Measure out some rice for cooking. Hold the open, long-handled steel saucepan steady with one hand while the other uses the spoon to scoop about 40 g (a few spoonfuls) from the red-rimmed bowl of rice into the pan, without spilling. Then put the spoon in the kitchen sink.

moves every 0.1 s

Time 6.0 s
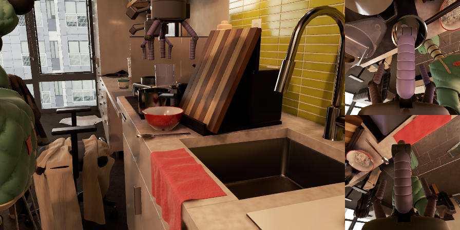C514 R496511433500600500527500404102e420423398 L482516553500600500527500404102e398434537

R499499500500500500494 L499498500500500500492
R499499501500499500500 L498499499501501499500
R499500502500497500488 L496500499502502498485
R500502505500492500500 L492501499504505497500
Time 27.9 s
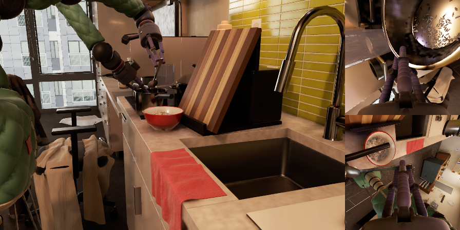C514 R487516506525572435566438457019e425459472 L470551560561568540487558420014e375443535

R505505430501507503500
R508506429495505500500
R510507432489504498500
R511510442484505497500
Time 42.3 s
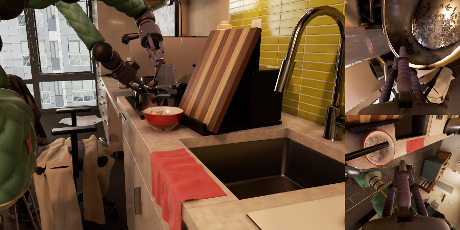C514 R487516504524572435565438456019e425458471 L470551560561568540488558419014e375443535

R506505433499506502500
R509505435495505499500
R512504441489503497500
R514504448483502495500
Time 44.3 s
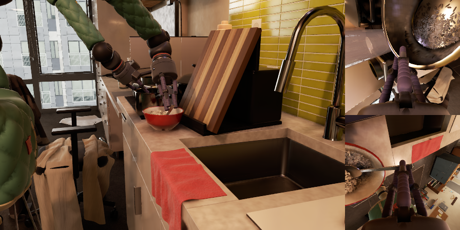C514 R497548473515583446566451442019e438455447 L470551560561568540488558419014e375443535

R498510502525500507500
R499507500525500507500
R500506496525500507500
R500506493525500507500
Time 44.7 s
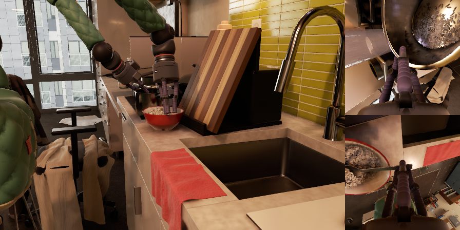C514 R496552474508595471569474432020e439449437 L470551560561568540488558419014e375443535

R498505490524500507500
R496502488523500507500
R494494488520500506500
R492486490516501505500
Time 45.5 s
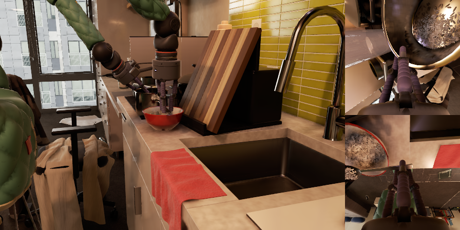C514 R493548469498600507569506428020e436441419 L470551560561568540488558420014e375443535

hold
hold
hold
hold
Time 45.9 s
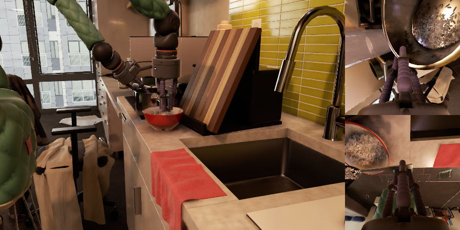C514 R493548469498600507570507428020e436440419 L470551560561568540488558420014e375443535

hold
hold
hold
R497495505
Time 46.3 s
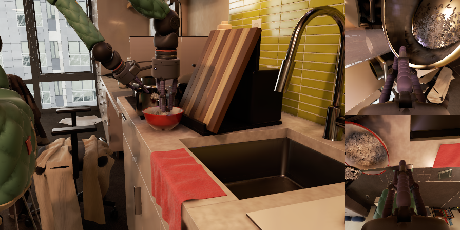C514 R493548469498600507570507428019e436440419 L470551560561568540488558420014e375443535

R495492512
R491486527
R487483540499500500500
R485481552497500499500
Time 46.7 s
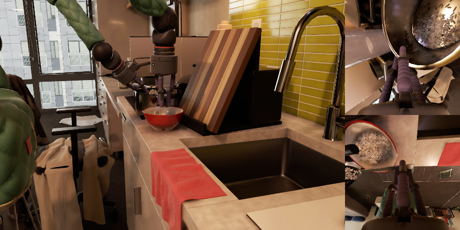C514 R491545476498600506570506428019e435440423 L470551560561568540488558420014e375443535

R485481558495500499500
R487480559491499497500
R491479557488499496500
R494477550483498493500
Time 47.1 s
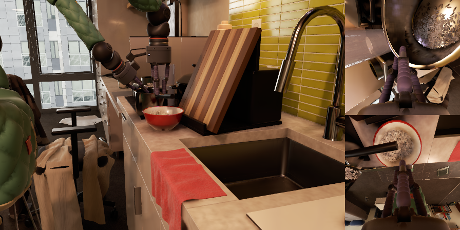C514 R487539495500600497570498429019e433442438 L470551560561568540488558419014e375443535

R496477543481497492500
R497478534479496489500
R498479526479495488500
R498480521480494487500
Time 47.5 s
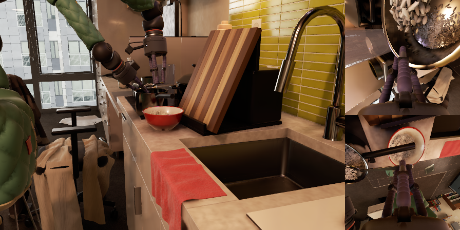C514 R487532508510596475572475435020e430448456 L470551560561568540488558419014e375443535

R498480518480493486500
R498481516480493486500
R498481516480493486500
R498482516480493486500
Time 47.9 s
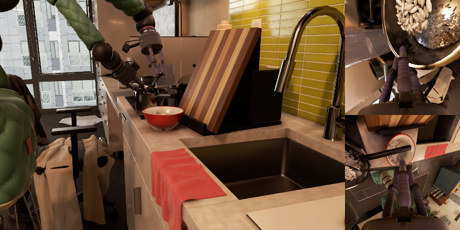C514 R486526514527585455571451449020e425455469 L470551560561568540488558419014e375443535

R498481516480493485500
R498481516480493485500
R498480516480493485500
R498481516481494486500
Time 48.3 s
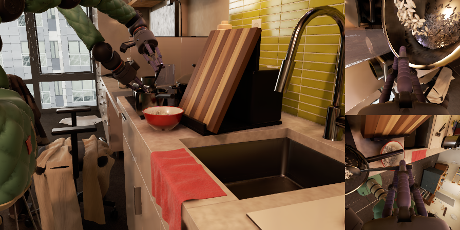C514 R486521519541570442565433465019e419465480 L470551560561568540488558419014e375443535

R498482515482494487500
R498485512485495489500
R498489508489496492500
R498493503
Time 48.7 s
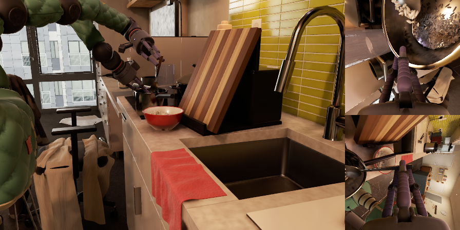C514 R486516525554550433556419485019e415475487 L470551560561568540488558419014e375443534

R499496498498500499500
R500498493503503503500
R501499488507506506500
R502500482510509510500
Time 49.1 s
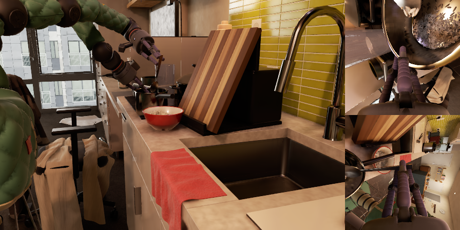C514 R486515524552551432557420483019e415475487 L470551560561568540488558419014e375443535

R502500476513511512500
R501499468513513514500
R499499461512514514500
R499499453510514513500
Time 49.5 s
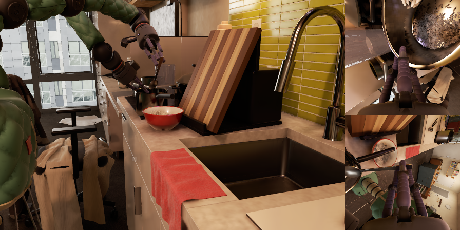C514 R487516516535567434564432465019e421467480 L470551560561568540488558419014e375443534

R500501445507512511500
R502503437505509507500
R504505431502507503500
R506506430497506500500
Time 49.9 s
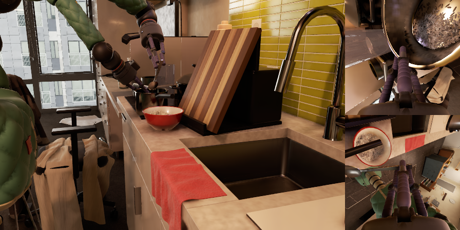C514 R488517497522573436565440454019e427453465 L470551560561568540488558419014e375443535

R508507431492505498500
R509508438486504498500
R509509447483505498500
R508511462481508500500
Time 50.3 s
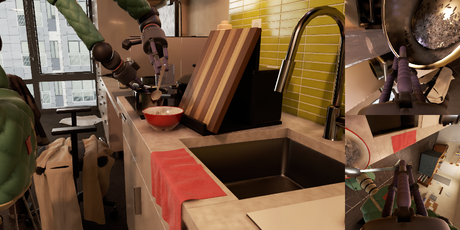C514 R490520476519565426562434457019e430449455 L470551560561568540488558419014e375443535

R506514476482511503500
R503519489484513505500
R500524497487514506500
R497529500493512506500
